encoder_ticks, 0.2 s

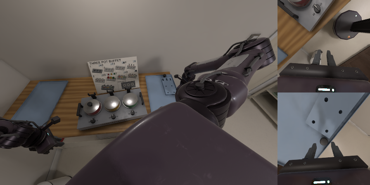R joints 62 100 -115 82 -37 11 77, 186 -645 67, 0 0 -100, -1 -100 0, 50. L joints 100 46 -114 110 -72 1 -113, 438 192 217, 0 0 -100, -100 -7 0, 20. Torso joints 918. Base. Head -45 55. Camera 105 -53 758, 40 -40 -82, -71 -71 0
2751,3191,735,2978,1624,2178,2920,50,3188,2566,750,3299,1234,2059,761,20,918,0,0,2048,1536,2675

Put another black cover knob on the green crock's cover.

2738,3157,708,2951,1664,2190,2935,50,3188,2565,750,3298,1234,2059,761,20,918,0,0,2048,1537,2675
